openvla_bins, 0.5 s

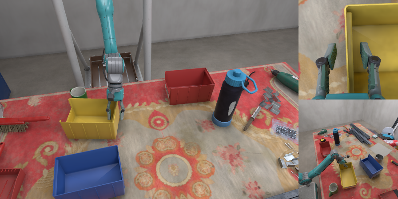R -155 79 1016, -3 96 29, -100 -3 0, 44. Camera 853, 0 -72 -69

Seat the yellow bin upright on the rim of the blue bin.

128 128 128 128 128 128 1
